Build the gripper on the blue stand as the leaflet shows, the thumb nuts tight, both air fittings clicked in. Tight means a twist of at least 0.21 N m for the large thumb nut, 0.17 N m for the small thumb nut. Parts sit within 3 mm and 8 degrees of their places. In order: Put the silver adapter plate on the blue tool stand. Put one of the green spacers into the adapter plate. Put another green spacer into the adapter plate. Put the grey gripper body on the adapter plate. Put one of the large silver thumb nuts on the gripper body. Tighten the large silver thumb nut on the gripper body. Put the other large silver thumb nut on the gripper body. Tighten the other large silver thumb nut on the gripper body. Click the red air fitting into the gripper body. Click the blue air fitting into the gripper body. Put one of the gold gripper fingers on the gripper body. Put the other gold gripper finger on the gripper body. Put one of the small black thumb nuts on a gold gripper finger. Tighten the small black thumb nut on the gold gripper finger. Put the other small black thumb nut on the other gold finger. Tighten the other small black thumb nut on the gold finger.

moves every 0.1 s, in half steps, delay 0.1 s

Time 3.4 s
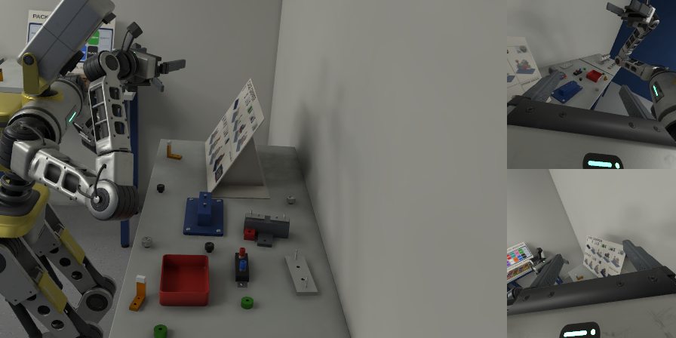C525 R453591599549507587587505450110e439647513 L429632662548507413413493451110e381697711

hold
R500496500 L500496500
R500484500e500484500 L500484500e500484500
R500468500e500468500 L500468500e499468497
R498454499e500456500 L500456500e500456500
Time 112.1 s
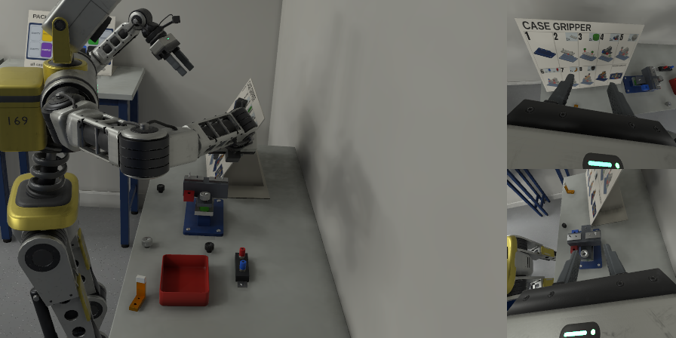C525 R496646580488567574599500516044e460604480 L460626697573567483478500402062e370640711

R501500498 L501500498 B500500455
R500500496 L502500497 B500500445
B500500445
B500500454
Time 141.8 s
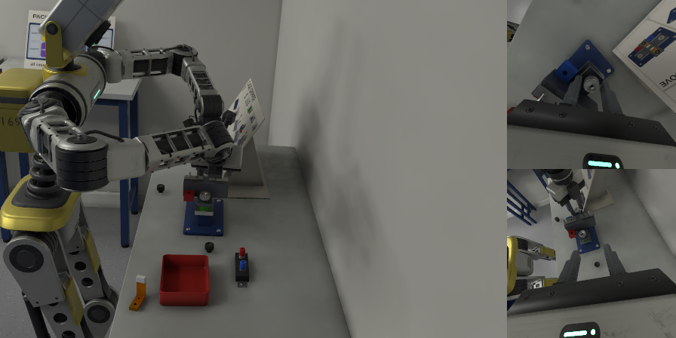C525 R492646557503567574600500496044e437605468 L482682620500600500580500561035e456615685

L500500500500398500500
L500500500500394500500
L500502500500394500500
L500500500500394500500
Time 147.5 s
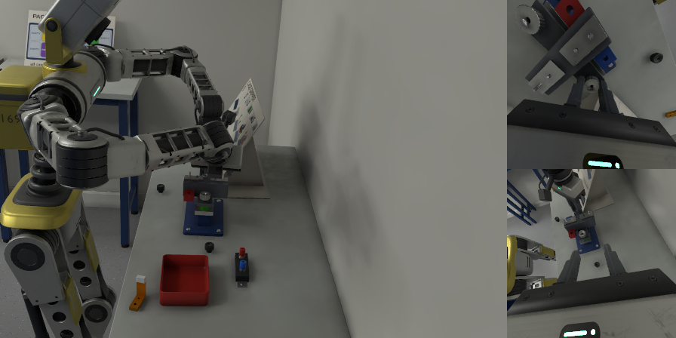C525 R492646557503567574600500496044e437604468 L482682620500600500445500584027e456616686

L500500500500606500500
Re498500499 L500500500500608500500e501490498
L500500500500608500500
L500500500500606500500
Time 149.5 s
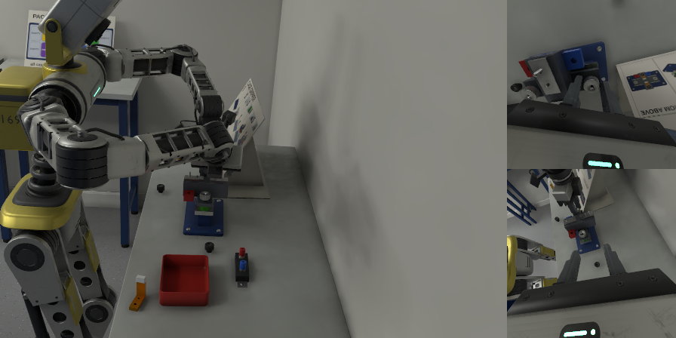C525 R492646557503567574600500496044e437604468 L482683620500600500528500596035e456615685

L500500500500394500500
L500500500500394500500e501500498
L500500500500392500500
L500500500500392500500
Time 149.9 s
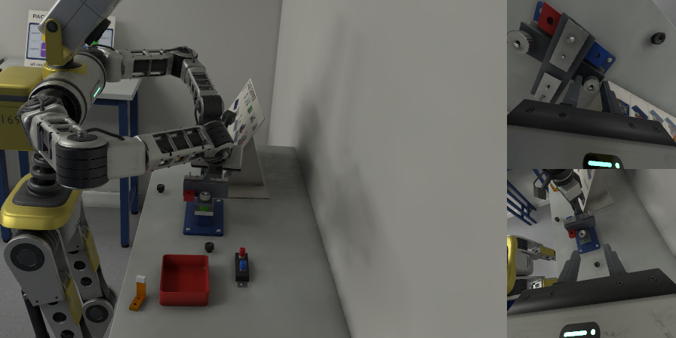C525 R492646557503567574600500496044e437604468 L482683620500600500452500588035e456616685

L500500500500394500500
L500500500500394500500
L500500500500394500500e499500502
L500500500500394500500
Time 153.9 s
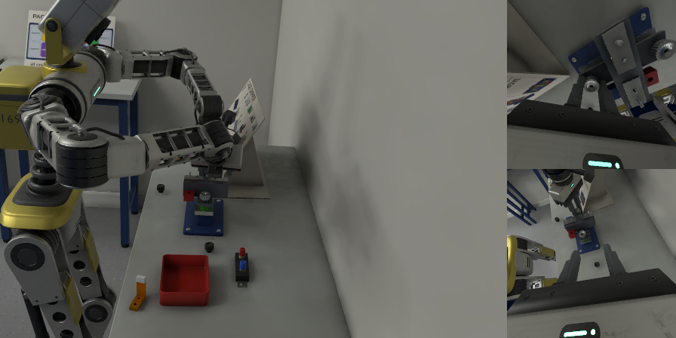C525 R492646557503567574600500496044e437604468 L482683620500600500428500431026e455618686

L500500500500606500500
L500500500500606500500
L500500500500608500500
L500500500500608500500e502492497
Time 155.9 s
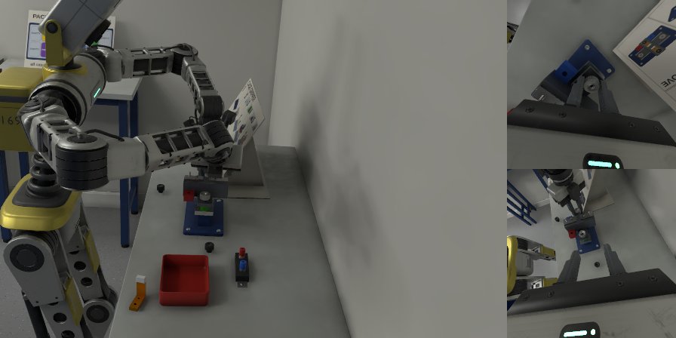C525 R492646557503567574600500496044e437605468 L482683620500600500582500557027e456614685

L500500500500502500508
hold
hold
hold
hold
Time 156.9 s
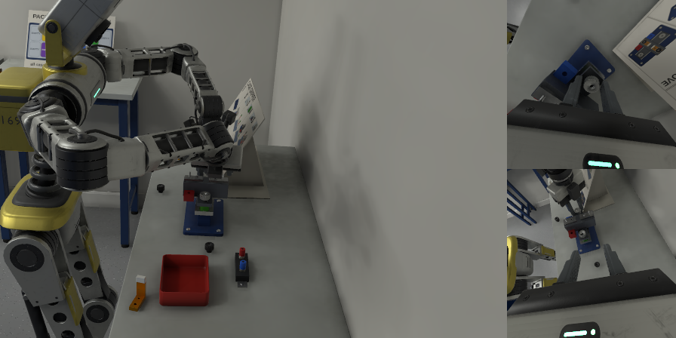C525 R493648557505567574600500494044e437605467 L482681620500600500583500556035e456613685

R530576488503524499500 L501446491495480501500
R540592484503530499497 L502456485487462502497
R542602480503534499500e509522505 L503472483480442502500
R542602480503534499497 L501486487475428507496
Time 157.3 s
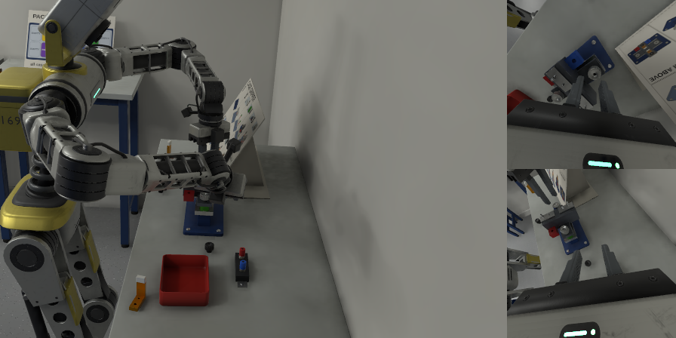C525 R499664554517566573597500477038e437610467 L483672617500600494571504571029e455610687

R541598482501534498500 L501494487474424513500
R538594483501532498500 L502492485473424514496
R530574485501524498500 L502494485474424517500e480510526
R520550489500516500500 L501494487474426522496e479506525
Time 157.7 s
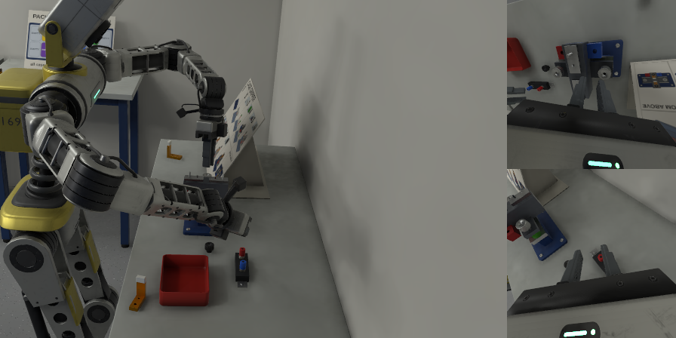C525 R508684551535564568589500455035e441615469 L483670614500597475521525595021e451613692

R512524495500510500500 L502494485473426526500
L502496485474428529496
L500492484472430532500
L500492484473430535497
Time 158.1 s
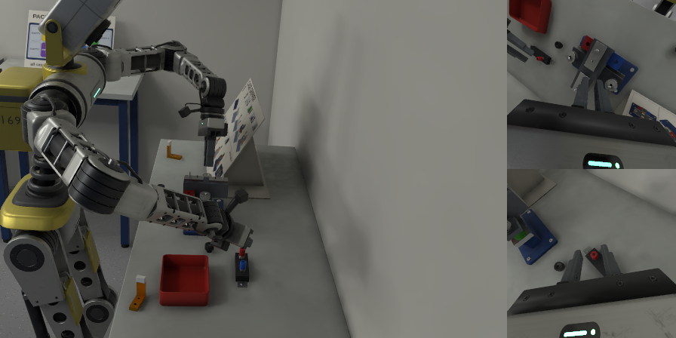C525 R510689550539564566586500450035e443617471 L483669611501590457465541584013e446615696

L502494485472432540500
L503494483473436542500
L503492483472438544500e482508515
L502492485472440548490
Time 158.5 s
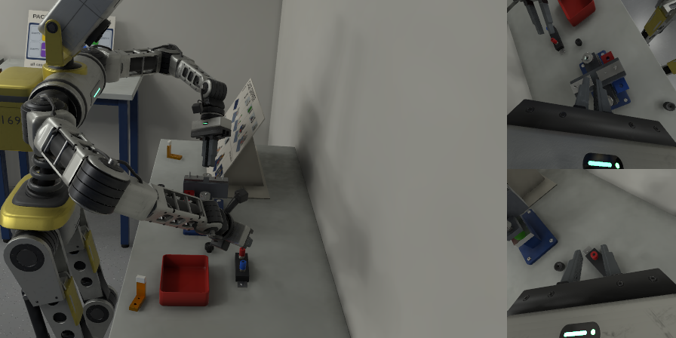C525 R510689550539564566586500450035e443617471 L484667608501580440419537547010e442619700

L501492487474444549500
L501492487476450549500
L502494489481462537500
L502496492487474527500
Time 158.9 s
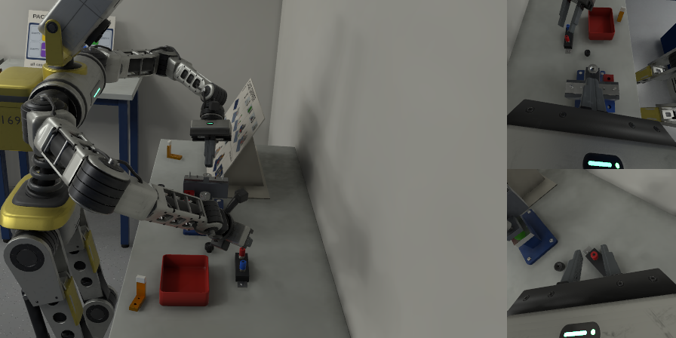C525 R510689550539564566586500450035e443617471 L484666605502568426401509506000e439621702

L500498496492488514500
hold
L500502500500500500500
hold
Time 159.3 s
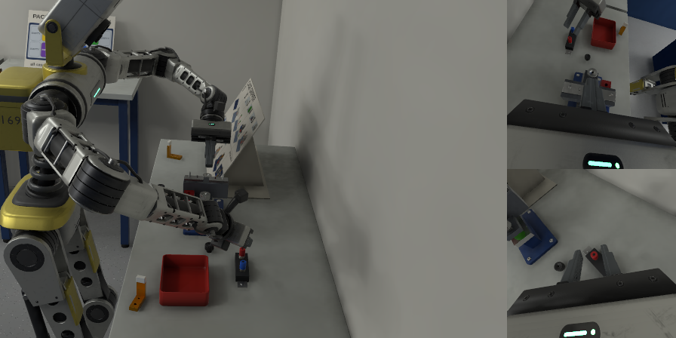C525 R510689550539564566586500450035e443617471 L484665604502564423400500497000e438622703

L500500500
R500504500
R502518504
R507532508
R505534507
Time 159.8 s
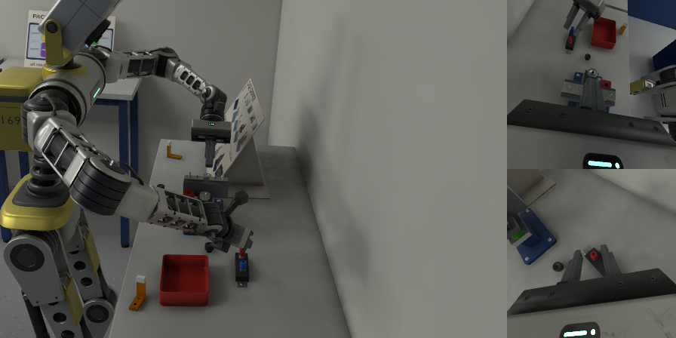C525 R510692551538564566586500450035e444619472 L484665604502564423400500497000e438622702

R502528504
R501524503
R502522501
hold
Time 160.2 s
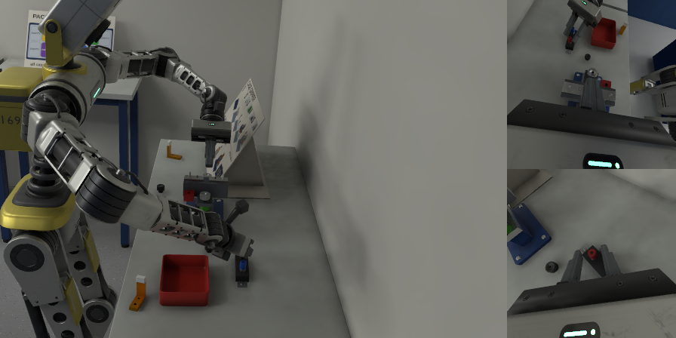C525 R511697551539564566586500450035e445622473 L484665604502564423400500497000e438622702

R500504500
hold
R500500500500500500465
hold
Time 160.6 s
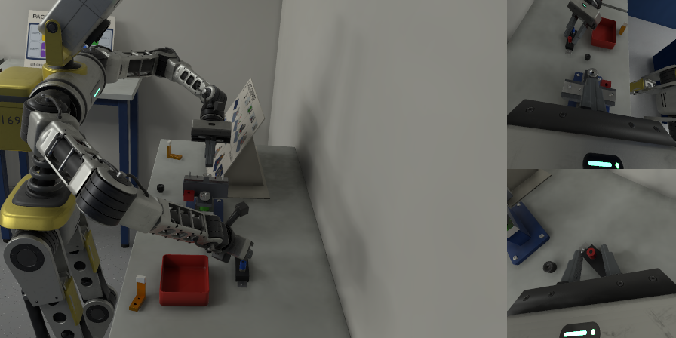C525 R511698551539564566586500450032e445624473 L484665604502564423400500497000e438622702

hold
hold
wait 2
R500478500 L500514500
R496450502500498500500 L500528500
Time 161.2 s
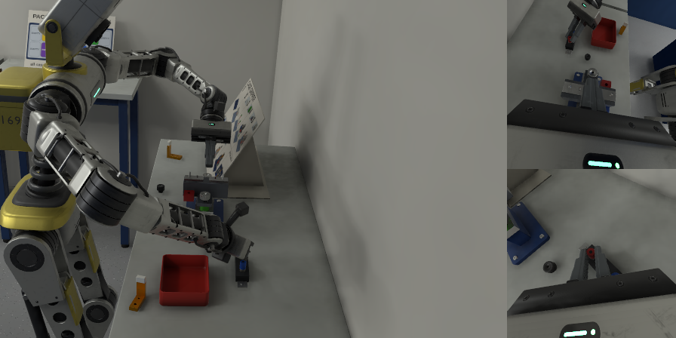C525 R511696551539564566586500450013e445622473 L484666604502564423400500497000e438623702

R488426514500488500500 L497532501
R477414528500480500500 L500524500
R466410543500474500500 L500514500
R457416551500470500500
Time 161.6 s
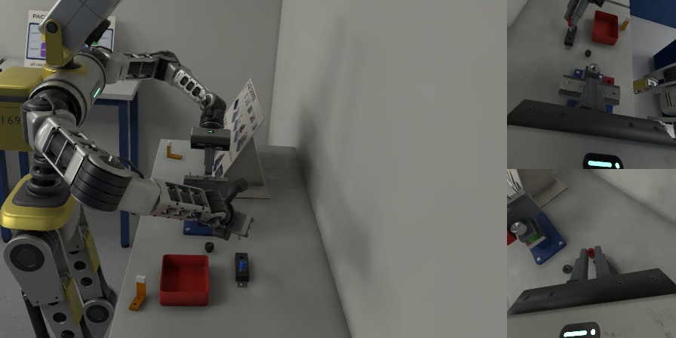C525 R507681555532564570591500458013e444616471 L484671604502564423400500497000e438625702

R445434563500466500500e509474508
R435454576500464500500e524476519
R431476583501466503500
R429490586502468501500
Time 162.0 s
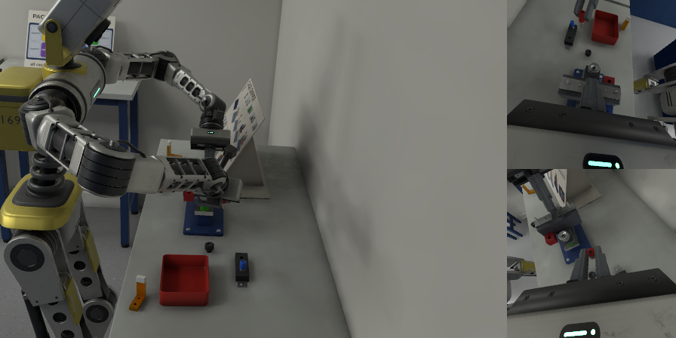C525 R493668572512564576599500485013e448609474 L484671604502564423400500497000e438625702

R426500584500468500500
R427504582500468500500
R433512579500470500500
R440520572502476501500
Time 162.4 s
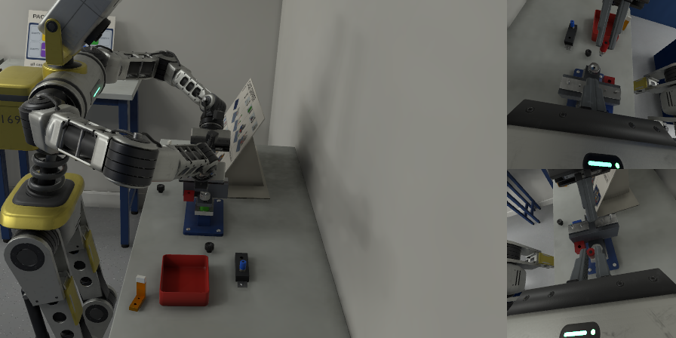C525 R480669587496565576600500505013e455609481 L484672604502564423400500497000e438625702

R458524549502484501500
R476526525500492500500
R492516509
hold
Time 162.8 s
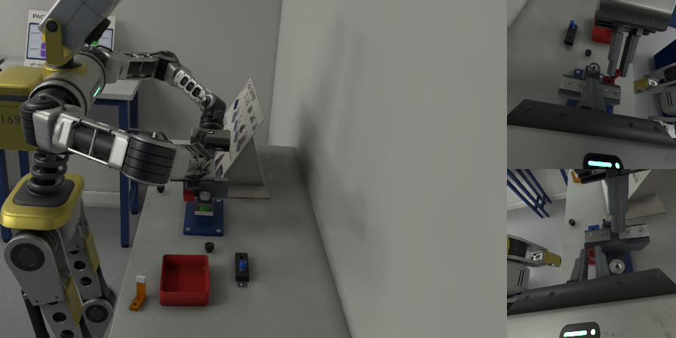C525 R472674597488564576599500516013e462612490 L484672604502564423400500497000e438625702

hold
R501500498
hold
R501502498500498500500
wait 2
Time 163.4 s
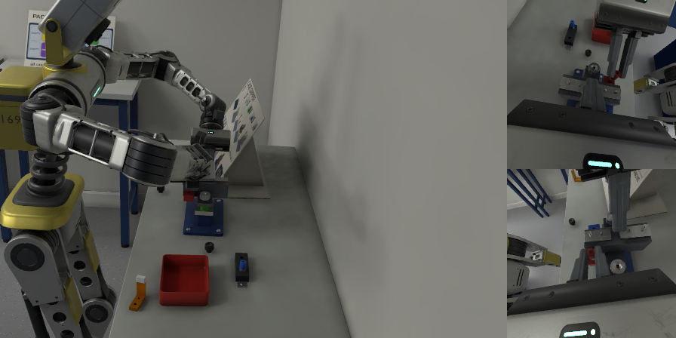C525 R472675596487564575599500516013e462612490 L484672604502564423400500497000e438625702

hold
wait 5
R499498502e502492504 Le499500502
hold
hold
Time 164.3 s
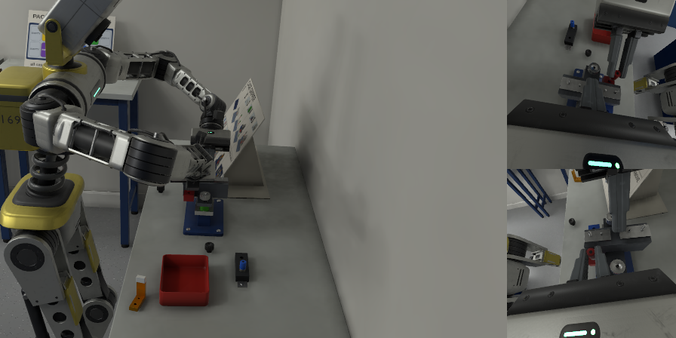C525 R472674597488564576599500516013e462612490 L484672604502564423400500497000e438625702

hold
R500502500
R500504500
R502508501
R501510503
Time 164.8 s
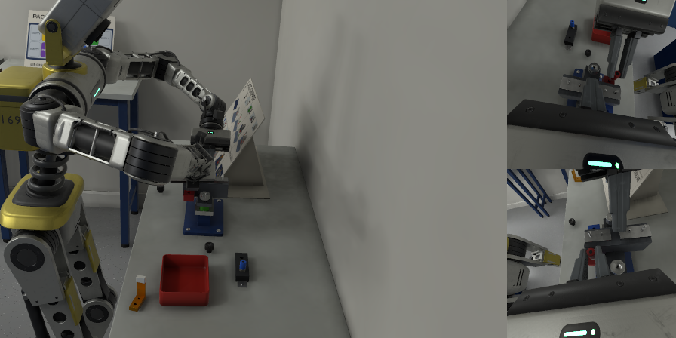C525 R472675597487564576599500516013e462612490 L484672604502564423400500497000e438625702

R499510502
R500508500
R500510500
R500510500
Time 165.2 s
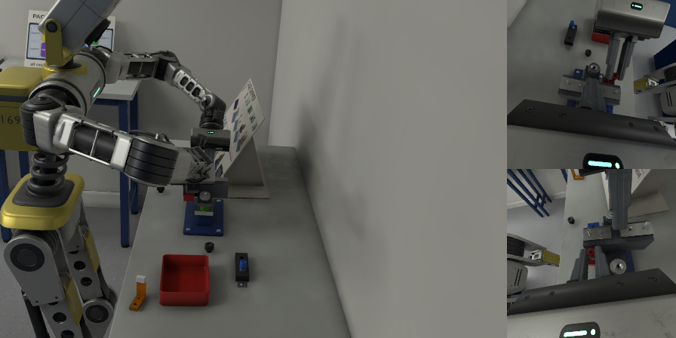C525 R472677597487564575599500516013e463613491 L484672604502564423400500497000e438625702

R500508500
hold
hold
hold
R500500500 L500508500
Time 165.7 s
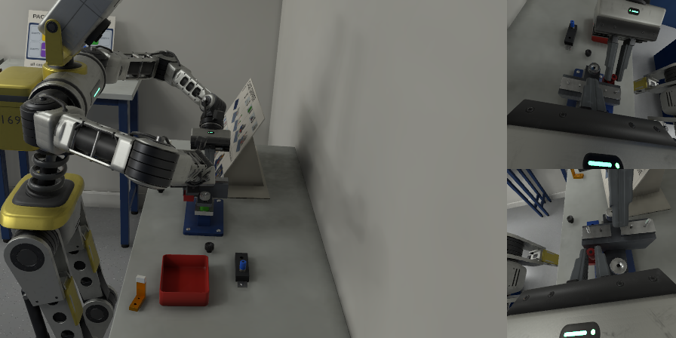C525 R472678597487564575599500516013e463614491 L484672604502564423400500497000e438625702

L500516500
R500502500 L500520500
L500518500
R500508500 L500520500
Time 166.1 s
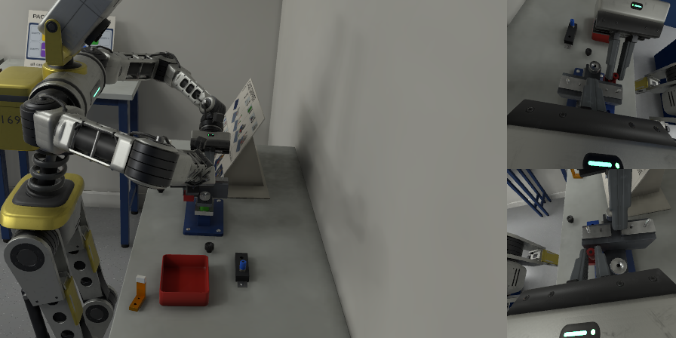C525 R472678597488564575599500516013e463614491 L484673604503564423400501497000e438626702

R500514500 L500522500
R500522500 L500524500
R500528500
R500532500
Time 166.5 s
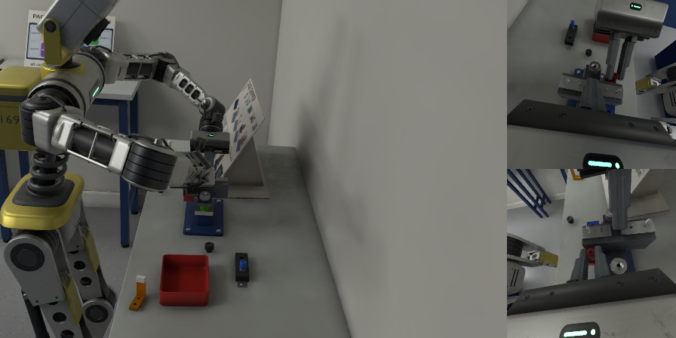C525 R472678597488563577599499516013e462615490 L484673604503563422400502497000e438626702

R500534500
R499534502
hold
hold
hold
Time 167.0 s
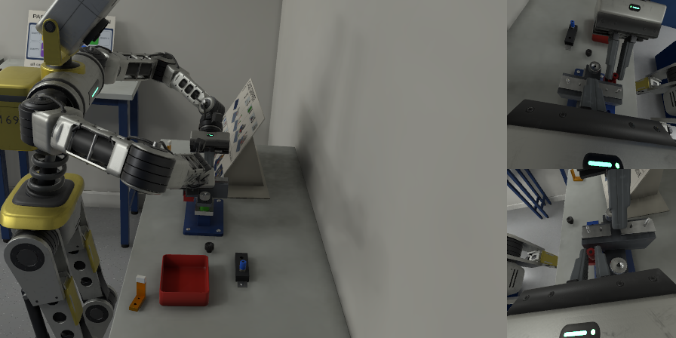C525 R472679597488562577599499516013e462616490 L484673604503563422400502497000e438626702

R499526502
R499516502
R499508502 L502520501
R499500502 L502518501
R499494502 L502514501
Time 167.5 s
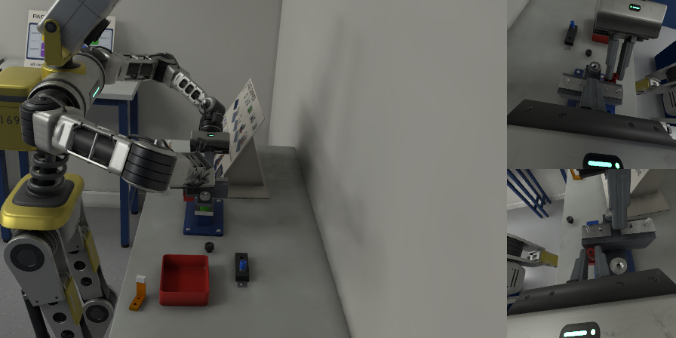C525 R472679597488563576599499516013e462615491 L484673604503563422400501497000e438626702

R499490502 L500510500
L500510500
hold
hold
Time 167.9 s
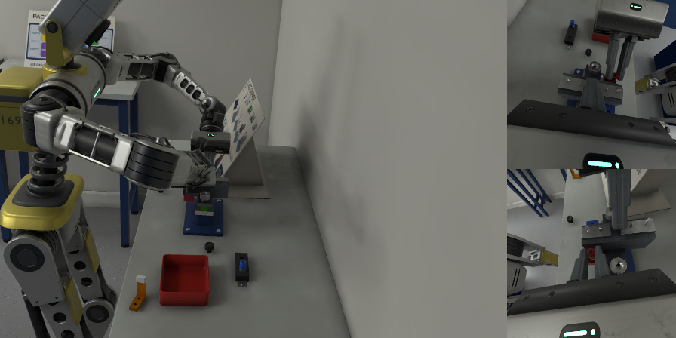C525 R472678597488564576599501516013e463614491 L484673604502563423400500497000e438626702

hold
hold
R500500500500500500500
hold
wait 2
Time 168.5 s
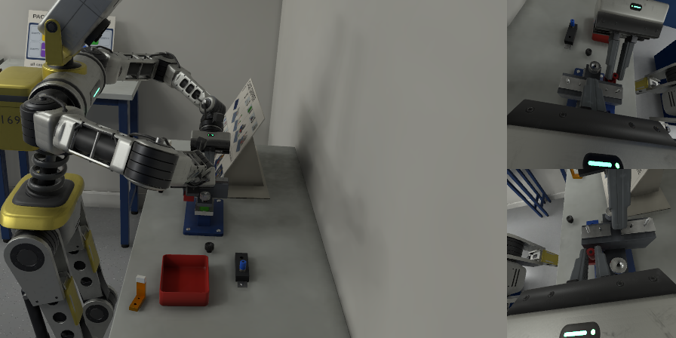C525 R472679597488564576599500516013e463614491 L484673604503564423400501497000e438626702

R500500500500500500500
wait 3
R502500501500500500510 L500504500
R502500501500500500508 L500500500
L502494501
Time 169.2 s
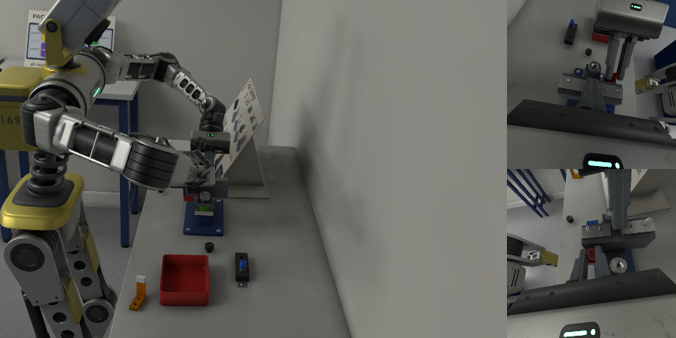C525 R472678597488564576599500516023e463614491 L484673604502564423400500497000e438626702

L502490501
L500490500
hold
hold
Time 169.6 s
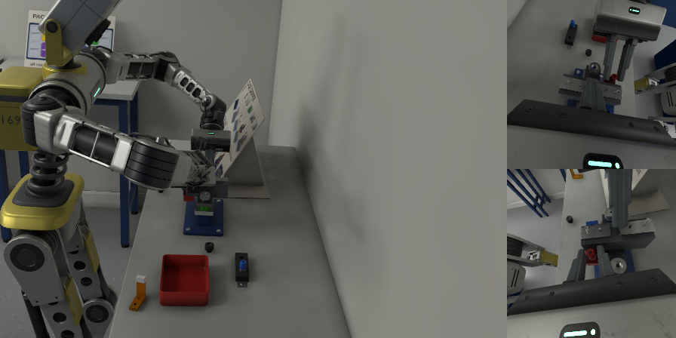C525 R472678597488564576599500516021e463614491 L484672604502564423400500497000e438625702

hold
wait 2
R498474499 L505488487500498500500
R498446496500498500503 L512478468500496500510
R503432479 L524482438500494500508
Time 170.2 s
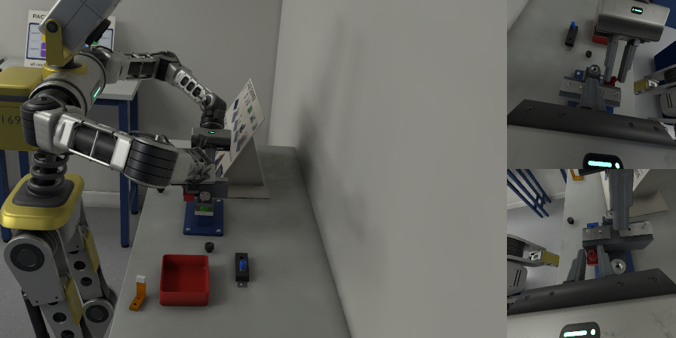C525 R472675597488564576599500516021e462613491 L485670602503564423400500496000e439625702

R511438453500500500504 L536494414500490500500
R515462426 L540498399500488500506
R519486407500500500504 L540500396500488500511
R520496398 L541502397500488500500e563488412
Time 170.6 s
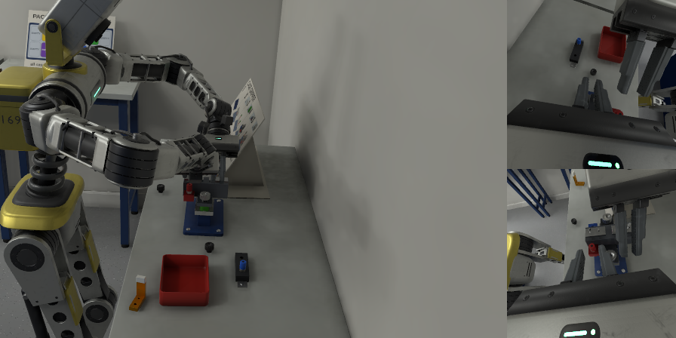C525 R474664585488564576599500516031e455609481 L492669584508564424401500490017e451624690

R522498397500500500503 L540504399500488500505e556486408
R522498397 L541514401501488498500e548490405
R520500398499498502504 L540526403501488498506
R521498399 L538542406498488499500
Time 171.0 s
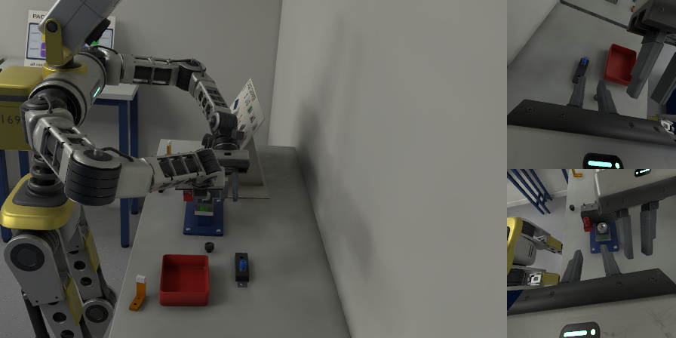C525 R480664560488564576599500516038e438613467 L502672560515565425402500481028e465622666

R523498400500500500503 L537554413498486499504
R521498399e461498480 L533564422500486500500
R521498399500500500503e469496486 L528562431500488500500
R521498404e475498490 L522552450500492500500
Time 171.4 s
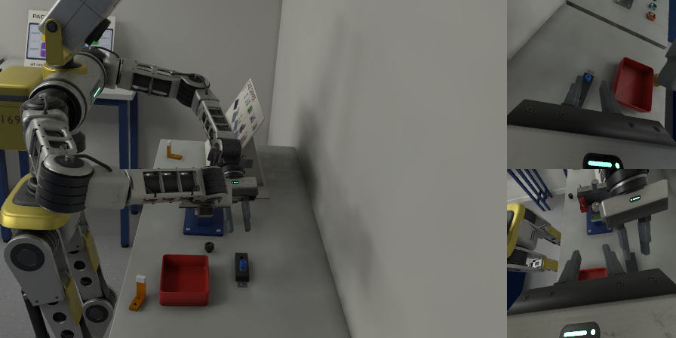C525 R484663541488564576599500516044e430613464 L508682544520564426404499473032e468627651

R519498412e483500493 L516538468501494498500
R514498432 L509520484
R510498455 L503508495500498500503
R504500477
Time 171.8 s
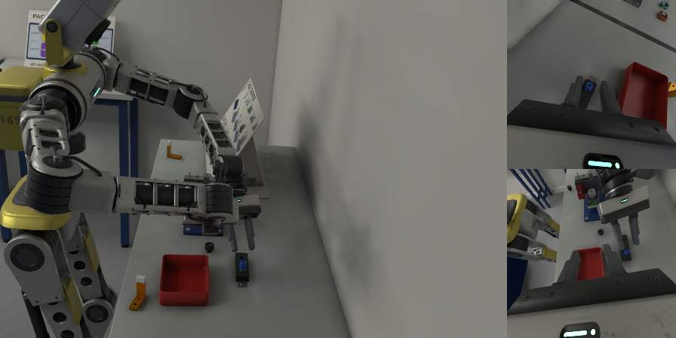C525 R487662524488564576599500516044e426613462 L511688538523565427405500470032e467632640

hold
hold
hold
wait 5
L501516494
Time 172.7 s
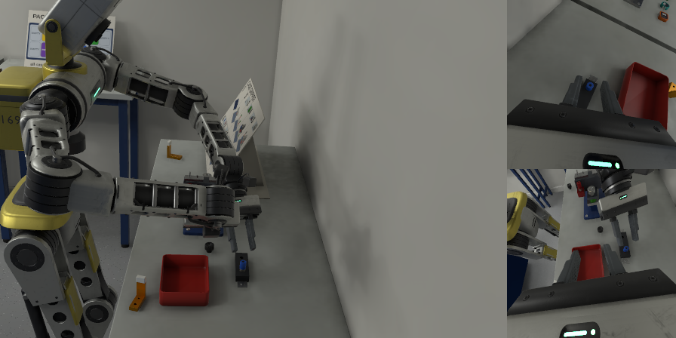C525 R488662522488564576599500516044e426613462 L511689538523565427405500469035e467632640

L503534488
L501536487
L500528493
L499524497
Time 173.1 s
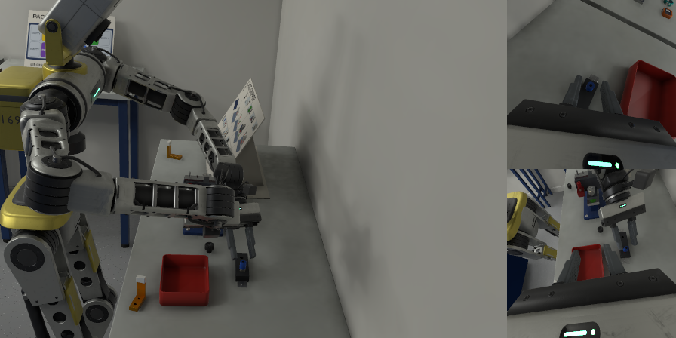C525 R488662522488564576599500516044e426613462 L511694536523565427405500469035e465636637

L500522500
L500512500
L500504500
hold
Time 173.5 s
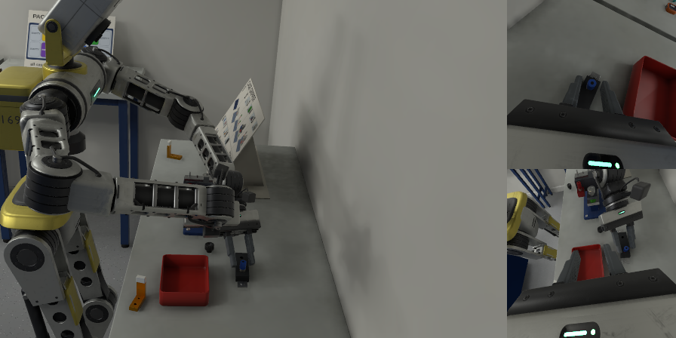C525 R488662522488564576599500516044e426613462 L511698536523564427405500469035e464639635

L500500500500500500465
hold
hold
hold
hold
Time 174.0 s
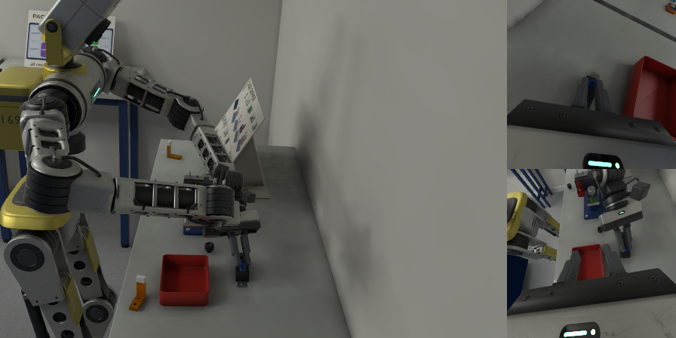C525 R488662522488564576599500516044e426613462 L511698536523564427405500469014e464639635

hold
L500478500
L500452500
L502426501500502500500
L500408500
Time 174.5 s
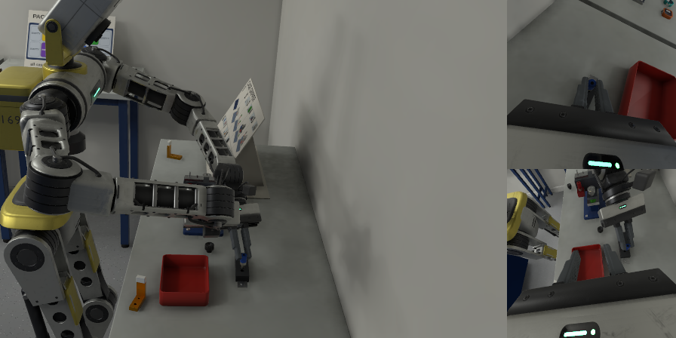C525 R488662522488564576599500516044e426613462 L511691536523565427405500469014e465636636

L498396499500504500500
R501500503500500500497 L495396504
R500502523 L486404524500504500500
R498504547500498500500 L477418547500504500500
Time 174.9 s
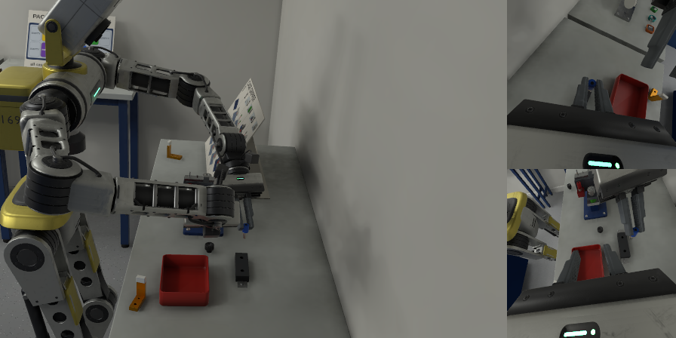C525 R488663524488564576599500516041e427613462 L510668538522565427404500472014e469620643

R496506574500496500495 L467438569500506500500
R496506590500496500489 L459456583e490464593
R496508602500496500500 L455472590499506502500e479470596
R495508604500496500494 L454484591499506502500e473482595
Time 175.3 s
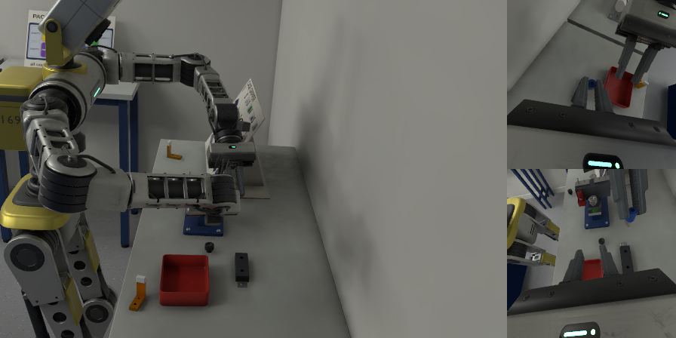C525 R487664539486564575598500519030e431614464 L503657552520564426403501474014e468614657

R495508604500496500500e554498531 L453494593e464496597
R496508602500496500494e561494535 L452498595500504500500e458502593
R495506604500496500500e560492544 L452498595500506500500
R494510603500496500494e560500548 L451504596
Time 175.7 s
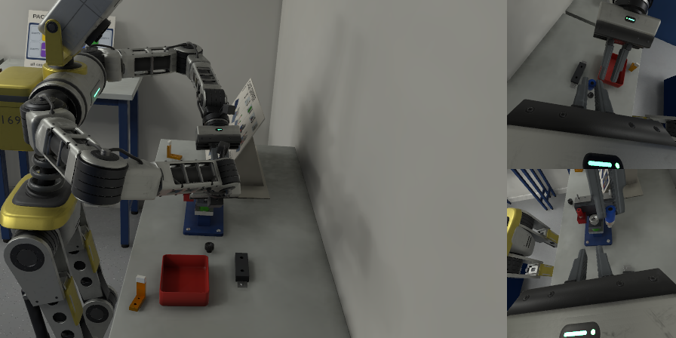C525 R486665562483564575598500522018e443613471 L493655572518564425403500477014e460611678

R495508604e560500556 L452504595502504501500
R495508604500496500496e560502560 L452502595502504501500
R496508602e559502566 L452502595499506502500
R496508602500496500494e556502572 L455508594
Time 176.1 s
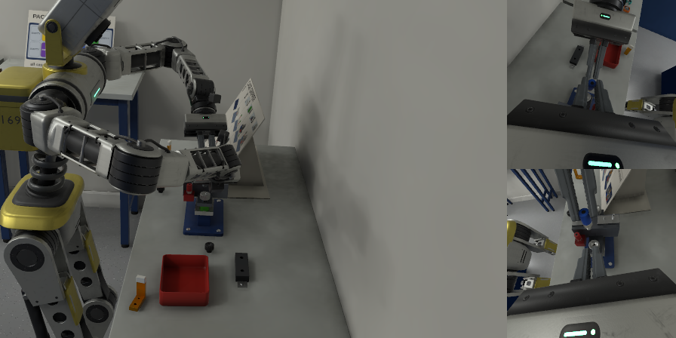C525 R485667584480565574597501525006e456613483 L483655592516564425402500480014e447612696

R497508597500496500500e549500575 L457526591500504500500
R497508589e541500570 L460544581502506501500
R497514561501498498500e526506550 L469564561
R498520531 L481576537500504500500
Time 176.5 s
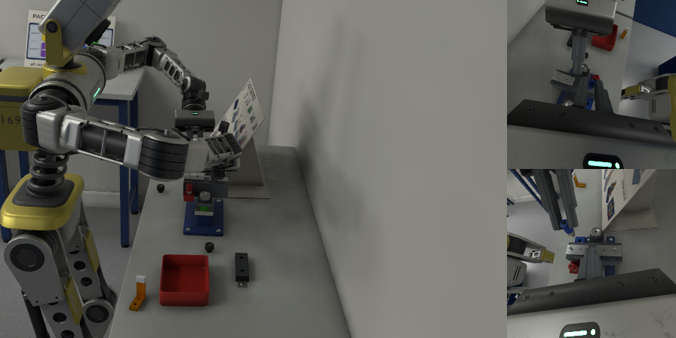C525 R484669604478565573596501528000e467613499 L474661610513564424401500483014e428616709

R501516510 L490568517
L496548507
L499526502502500501500
hold
